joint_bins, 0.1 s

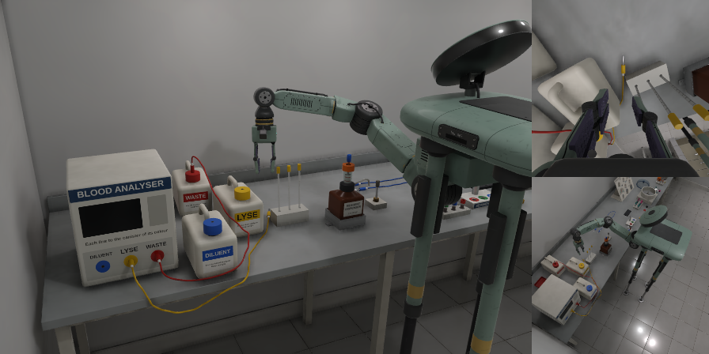R joints -3 115 -90 68 123 -99 100, 647 391 996, -15 5 -99, -43 -90 2, 38. Torso joints 596. Base. Camera -778 969 1565, 86 -35 -37, -38 -93 0

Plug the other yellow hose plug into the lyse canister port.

130 129 128 130 129 129 127 81 128 128 128 128
